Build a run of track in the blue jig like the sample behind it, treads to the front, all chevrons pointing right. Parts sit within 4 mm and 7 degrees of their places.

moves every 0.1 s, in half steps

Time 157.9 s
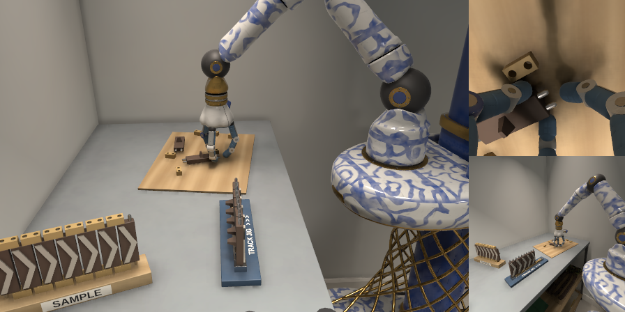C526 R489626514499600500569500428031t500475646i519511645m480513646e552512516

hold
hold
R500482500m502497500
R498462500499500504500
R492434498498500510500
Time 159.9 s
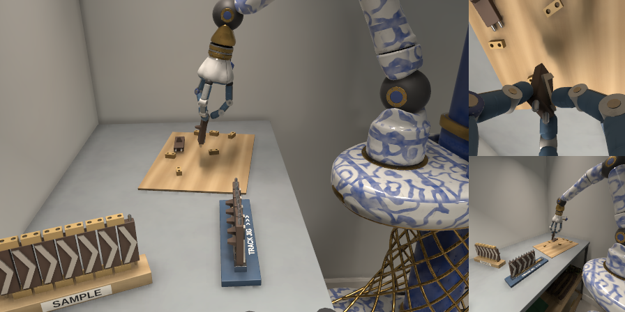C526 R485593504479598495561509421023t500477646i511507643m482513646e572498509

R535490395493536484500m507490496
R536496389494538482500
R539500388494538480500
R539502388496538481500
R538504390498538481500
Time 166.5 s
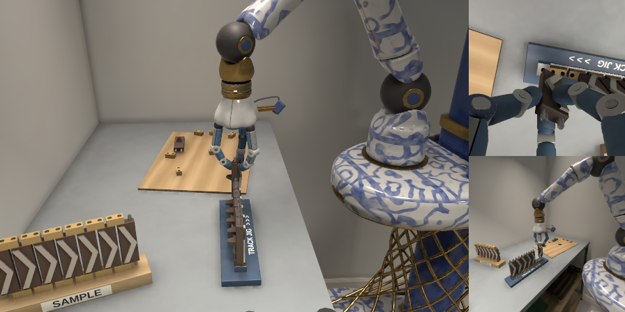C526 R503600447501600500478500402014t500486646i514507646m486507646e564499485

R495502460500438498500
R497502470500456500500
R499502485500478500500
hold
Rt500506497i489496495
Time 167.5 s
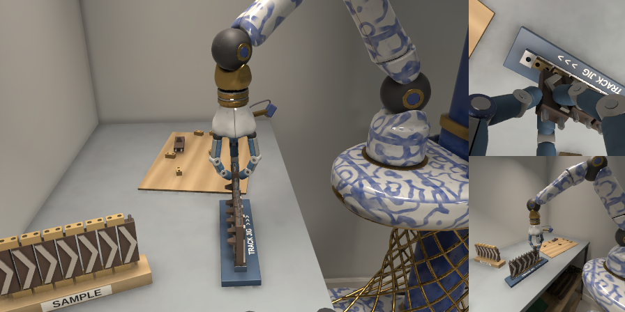C526 R502602441501600501505501400014t500486645i513507646m486507646e559503485

R499508498
R500508500
R502510500
R502512500
R500514500
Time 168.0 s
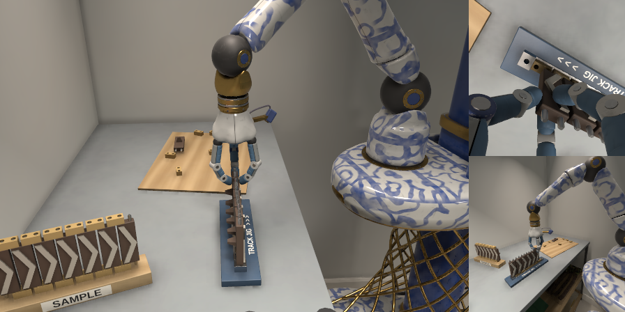C526 R502605441502600501505501400014t500486645i513507646m486507646e557503484

R500510500
hold
hold
hold
Rt500504498i492497496m509497496
Rt500501499i497499499m503499499
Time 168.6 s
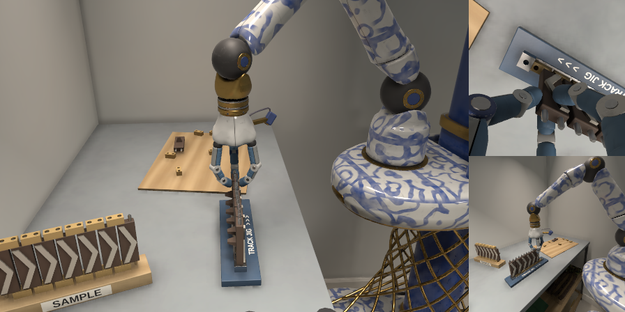C526 R502606441501600501505501400014t500486646i514507646m486507646e557504484

Rt500499500i501500500m499500500
Rt500499500i501501500m499501500
Rt500498500i501501500m499501500
Rt500498500i502501500m498501500
Rt500496500i503502500m497502500
Rt500496500
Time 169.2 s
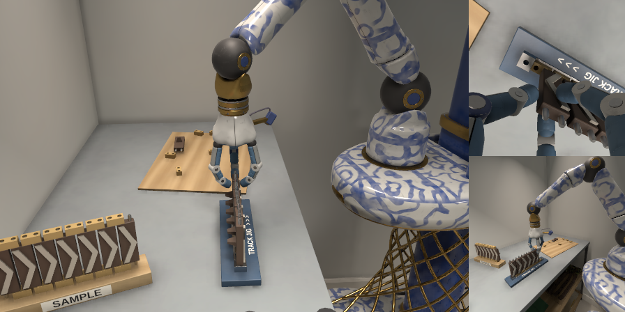C526 R502606441501600501505501400023t500482646i517509646m483509646e557504484

Rt500496500
Rt500497501i501501500m499501500
Ri501501500m499501500
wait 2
R500482502t500495500i505503500m495503500
R497464503500504500500t500492500i507504500m493504500
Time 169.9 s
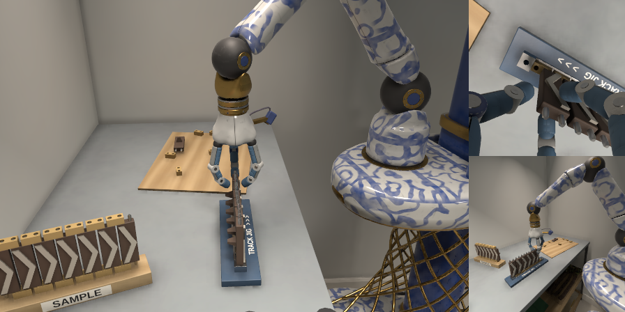C526 R502605441502600501505501400030t500477647i520511646m480511647e558503484

R492446517500518500500
R486440534500536500500
R479460555500558500500m499501500
R472488567502576500500
R468508577502586500500
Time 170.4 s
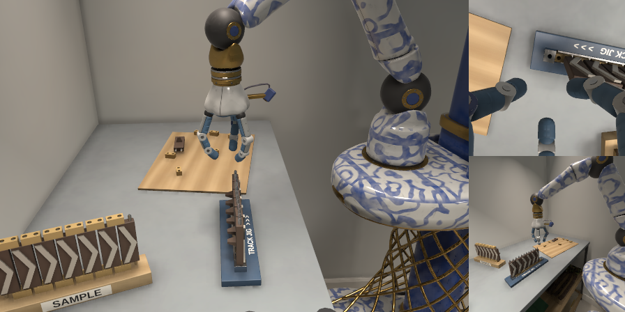C526 R497594452501600500465501406044t500470647i526515646m474515647e563500487

R467514581502590500500
R467514581502590500500
R467514581502590500500
R467514579501590502500
R467512581501588502500
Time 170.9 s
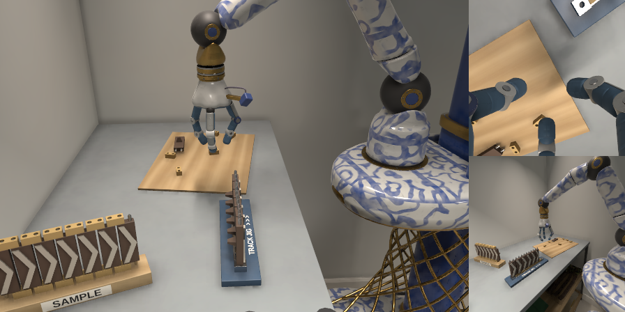C526 R489598473501600500407501463044t500470647i526515646m474515647e560502490

R467514581502588500500
R467514581502590500500
R467514579502590500500
R467514579501590502500
R467514581501590502500
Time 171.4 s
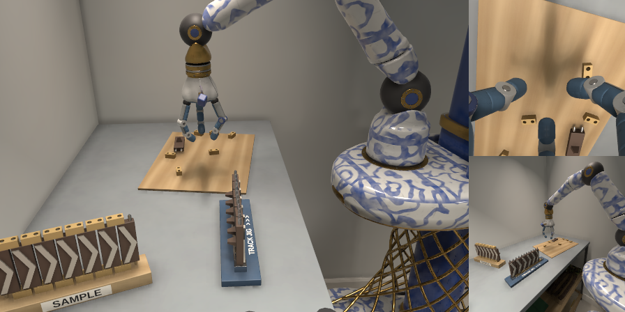C526 R480602495501600500410501544044t500470647i526515646m474515647e553506493

R467514581501590502500
R467514579502588500500
R467514579502588500500
R467514581502590500500
R469514581501590502500
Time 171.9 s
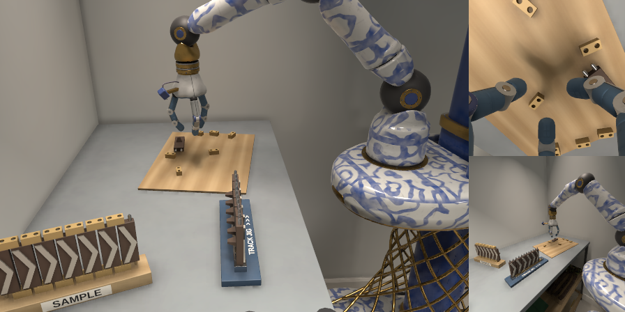C526 R471605516501600500473500596044t500470647i526515646m474515647e544514496

R467514581501590502500e465540529
R467514581500590502500
R467514581500590502500
R467516579502588500500
R470520575502584500500
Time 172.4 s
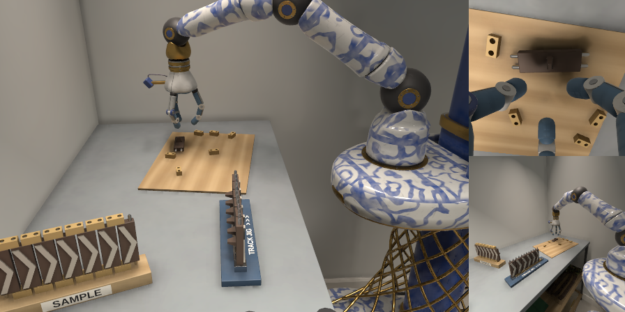C526 R462609538501600500553500585044t500470647i526515646m474515647e534528505

R472526567502576500500
R481532547501552502500
R490534524501526502500
R498520508
R500506502500502500500
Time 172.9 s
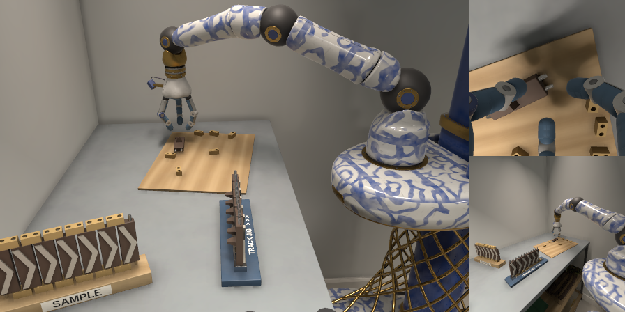C526 R458616548500600500582500557044t500470647i526515646m474515647e528539510

hold
hold
R500512500
R500526500
R500536498
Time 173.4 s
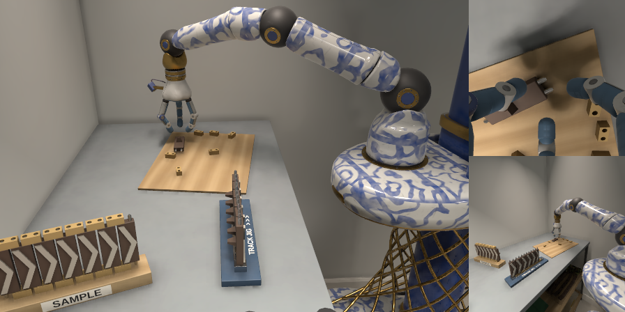C526 R458619549501600500582500557044t500470647i526515646m474515647e528540511

R500538498501500502500
R500530498
R500516500
R500506500
R500502500
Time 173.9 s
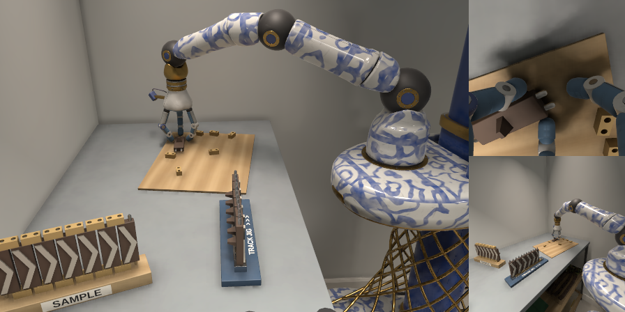C526 R458626548500600500582500557044t500470647i526515646m474515647e527542510

hold
Rt500503500i498499500m502499500
Rt500505500i496498500m504498500
Rt500505500m504498500
Rt500504500i496498500m504498500
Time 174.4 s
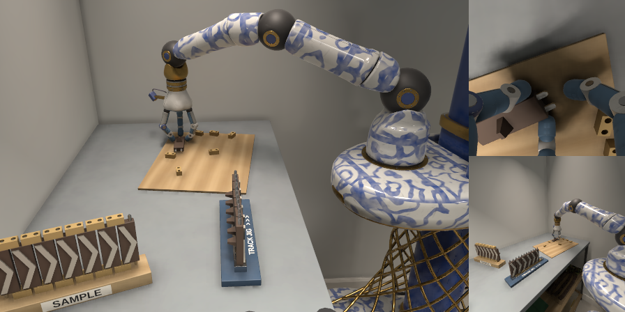C526 R458626548499600500582500557036t500475647i523513646m478513647e527542510

Rt500502499i498499499m503498499
Rt500503499i497498499m504498499
Rt500503499i497498499m504497499
hold
Rm502497499
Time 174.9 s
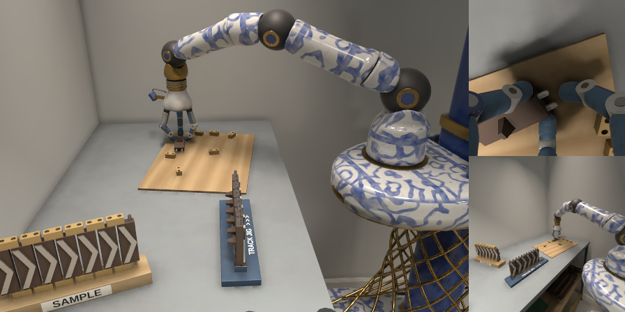C526 R458626548499600501582500557030t500476646i519511645m480513647e527542510

hold
hold
R500482498496500499500
R501462496494500499500
R501434494488500499500
R501414488482500498500
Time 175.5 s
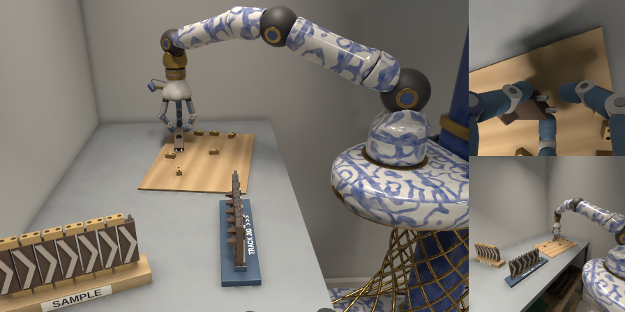C526 R458615547500600494582503557030t500476646i519511645m480513647e528540512

R502406482476500496500
R502410476472500498500
R503428478476500498500
R504452484482500500500
R502478490
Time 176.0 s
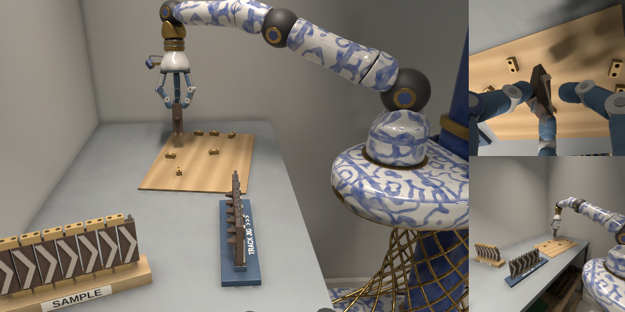C526 R459597541501597476582513555030t500476646i519511645m480513647e530542519

hold
R502498499498500500500
hold
R500498500500498500500t500504499i498499500m503495498
R502488492500490502500t500507498i494497498m507493496
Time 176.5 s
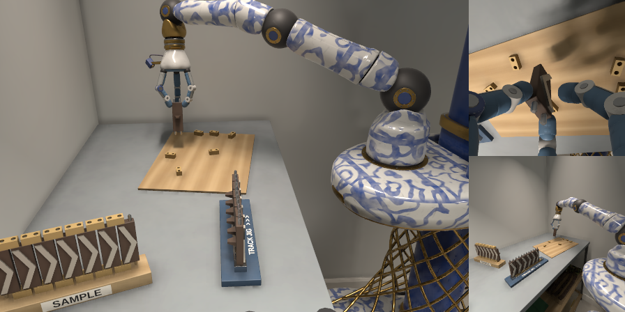C526 R459597541501597475581514556029t500476646i518510645m480512646e530542519

R508478483501478506500t500509497i493496497m509492495
R519476463501456513500t500509497i493496497m510491495
R527480445502434517500t500509497
R532486434504418519500i498499499m508489496
R534492432506412520500
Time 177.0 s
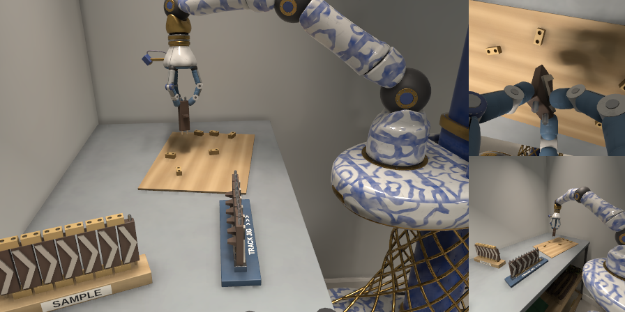C526 R465592528501597477538521590022t500478646i510506642m482513646e537526510

R537496431506412520500
R535498430504412517500
R535498430505410515500
R535500430503410515500
R535500430503410515500
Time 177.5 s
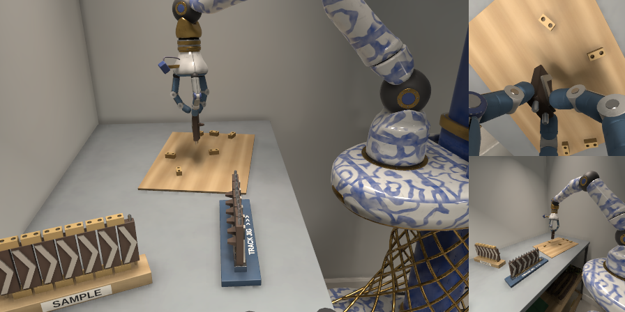C526 R474592510501599483457516589022t500478646i510506642m482513646e548511501

R535500430503410515500m507488495
R535500430503412513500
R536498433504412511500
R534500432504410511500
R535500430504410511500
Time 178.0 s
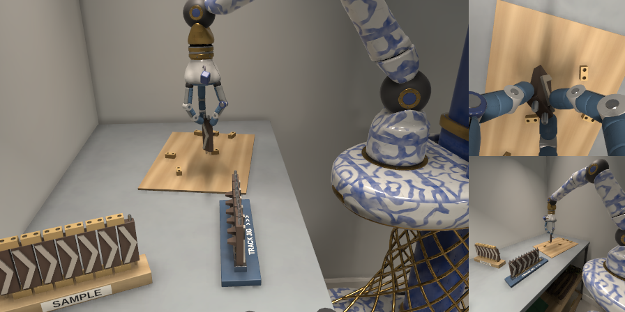C526 R483592491501599488404505527022t500477647i510506642m481513646e558503496

R535500430504410509500
R534500432504410509500
R534500432502410509500
R535500430503410507500
R535500430503410505500m506488495
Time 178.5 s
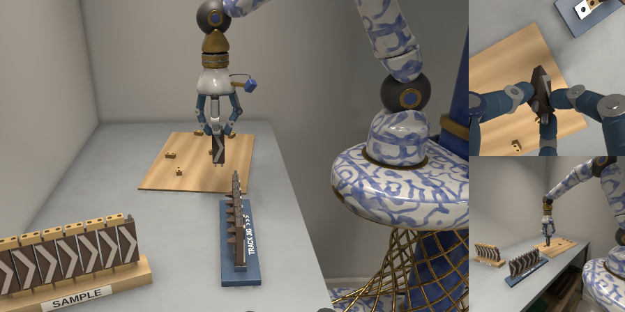C526 R492593473501600493415497447022t500477647i510506642m481513646e565499492

R534502432503410505500
R534502432503410505500
R534504432503412505500
R534510434503416503500e499500494
R531516439504422501500
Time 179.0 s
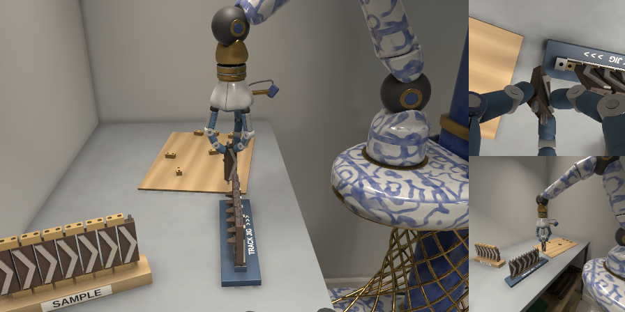C526 R501595455501600498481498402022t500477647i510506642m480512646e567498489

R522522458502444500500
R512524476500468500500
R504514491
hold
R502500500500500500500
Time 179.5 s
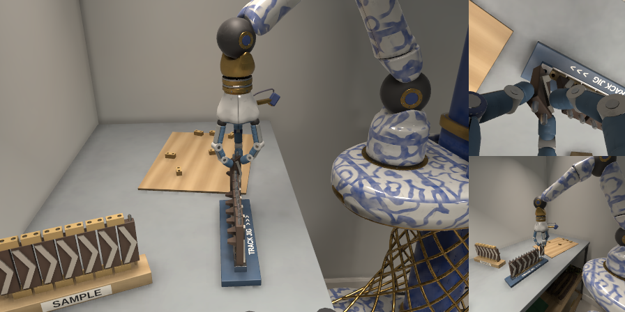C526 R504598450501600499502499400022t500477647i510506642m480512646e565499488

hold
R500500500
R500506500502496500500
R502512499504490501500
R502510499
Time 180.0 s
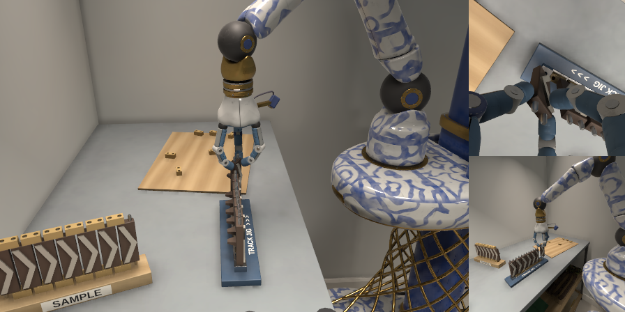C526 R504600450501600501506501400022t500477647i510506642m480512646e565499487

R502508500
R501508502
R500510500
R500512500
R500514500
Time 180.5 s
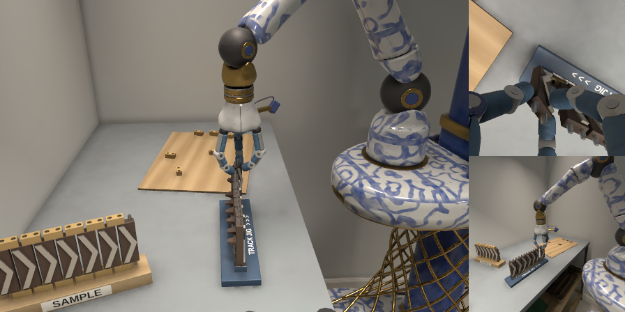C526 R504603450501600501506501400022t500477647i510506642m480512646e563500487

R500510500
hold
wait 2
Rt500505498m504494498
Rt500501500m501500500
Rt500499500i501501500m499500500
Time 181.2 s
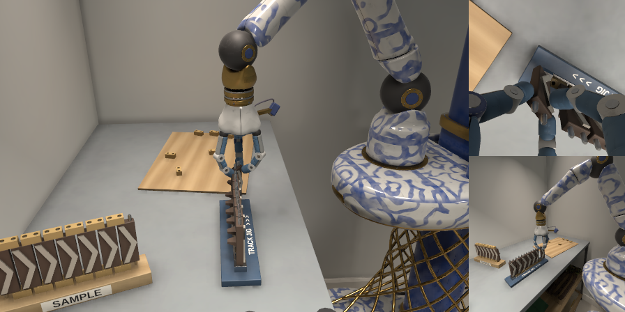C526 R504604450501600501506501400023t500477647i510506642m479513647e563500487

Rt500498500i502501500m499500500
Rt500498499i503501500m498500499
Rt500497500i503502501m497501500
Rt500496500i508505503m495502500
Ri510506503m497501500
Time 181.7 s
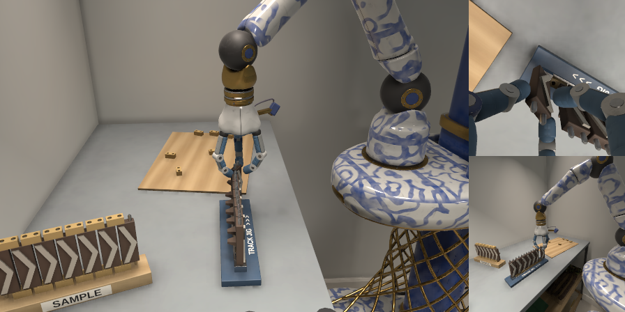C526 R504604450501600501506501400032t500473647i514508643m476514646e563500487

Ri509505503m499500500
Ri506504502
R498500500500506500500i504502502
R493500503500518500500
R492502506500540500500t500505500i497498500m504498500
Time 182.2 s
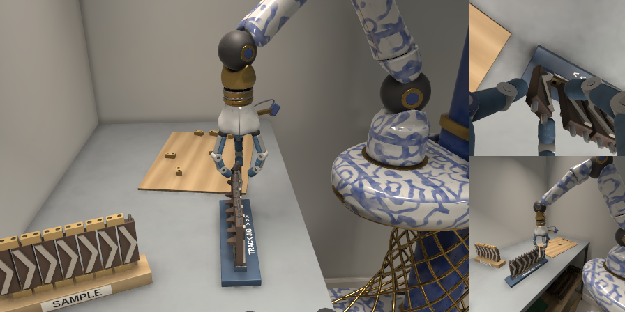C526 R504604450501600501500501400041t500471647i524514647m475514646e563500487

R494504509500562502500
R496508507498564501500t500501500i498499500m501500500
R501508506498550500500t500504498i494497498m505497498
R501506504500530500500t500503500i499499500m502499500
R501502502500512500500t500508500i495497500m506497500
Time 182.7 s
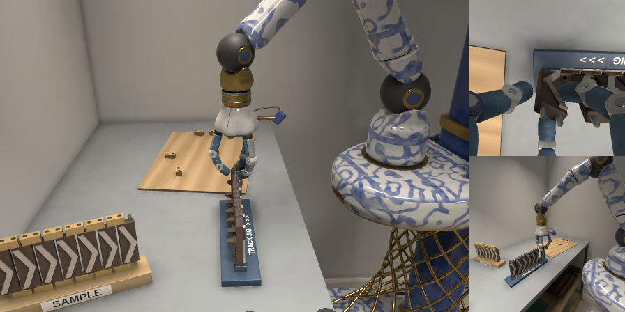C526 R503606452500600499456500410029t500477646i519511646m480512646e563500485

Rt500507501i495497501m506497501
R500500500t500502499i495497499m504498499
Rt500501500i499500500m500499500
Rt500503500i497498500m504498500
Rt500503499i497498499m504498499
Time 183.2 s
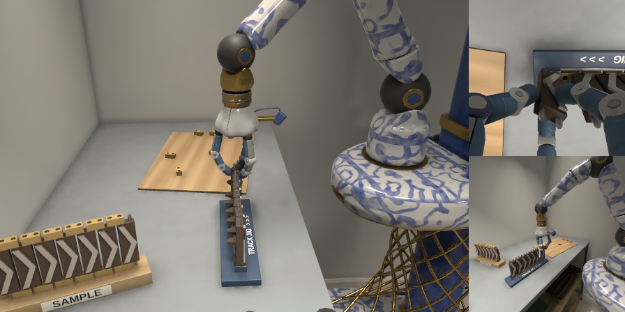C526 R503606452501600499455500411019t500483646i515509646m484509646e563500485

Rt500506497i493496496m508496496
Rt500507496i490494494m510494494
Ri490495495m509495495
hold
hold
R500488500
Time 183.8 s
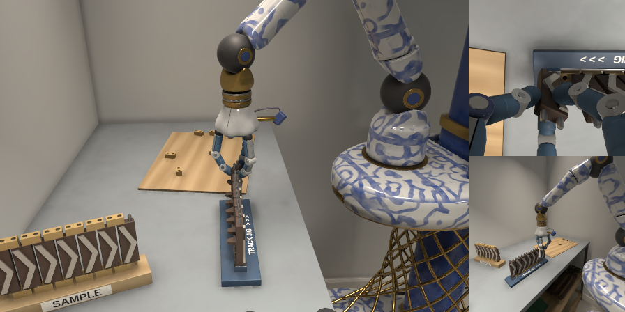C526 R503606452501600499455500411015t500485645i514507645m486508645e563500485

R500476500500498500500
R500470500500490500500
R499472498500480500500
R496484493500456500500
R494498488500438502500
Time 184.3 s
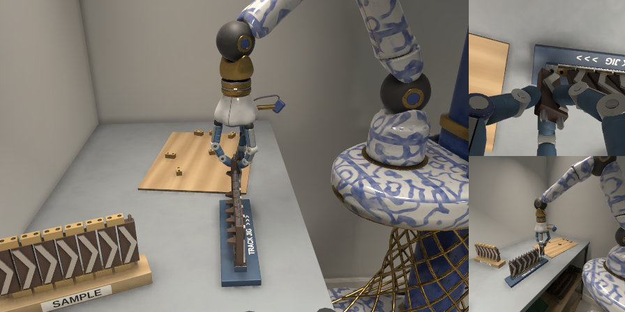C526 R503600451500600499471499404015t500485645i514507645m486508645e565499486

R494506488500442502500
R496504493500458500500
R499500498500478500500
R500500498
hold
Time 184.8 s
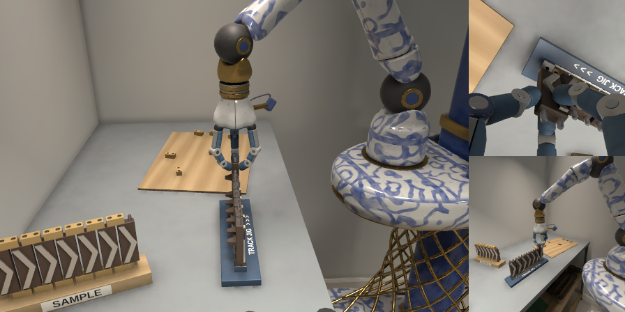C526 R502601450500600499504499400015t500485645i514507645m486508645e563500487

hold
R499504496
R499510494
R499510494
R500508498
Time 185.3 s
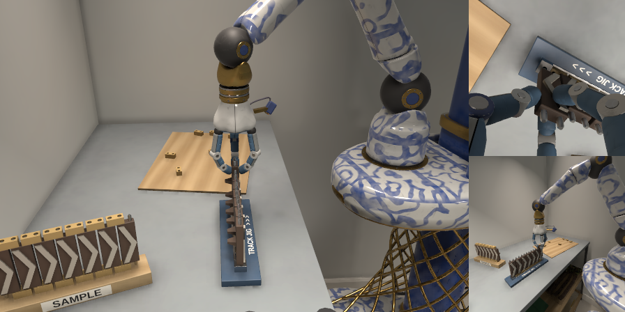C526 R502603448500600499503499400015t500485645i514507645m486508645e562501486

R500508500
R500510500
R500512500
R500514500
R500510500
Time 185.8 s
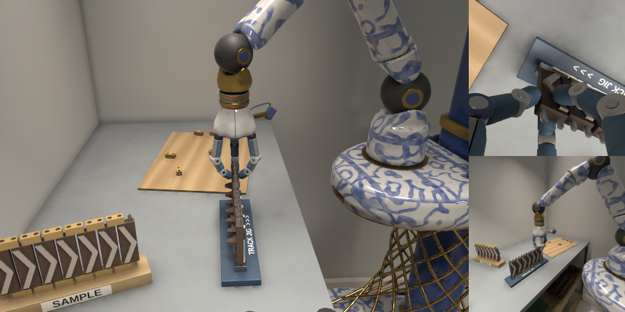C526 R502606448500600499503499400015t500485645i514507645m486508645e560501486

hold
R502500500
hold
Rt500504499i493497497m506496497
Rt500501499i497499499m502499499
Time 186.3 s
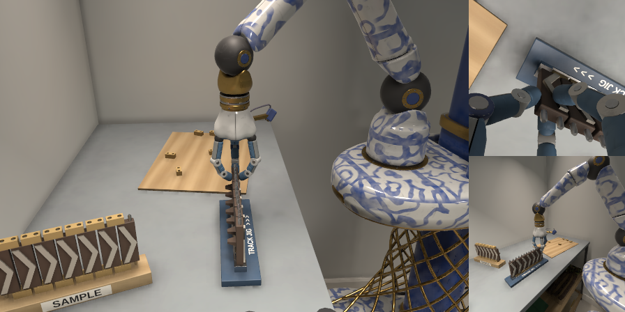C526 R502606448500600499503499400015t500485645i514507645m486508645e560501486

Rt500499500i501500500m500501500
Ri501501500m499501500
Rt500498500i502501500m499501500
Rt500498500i502501500m498501500
Rt500498500i502501500m498501500
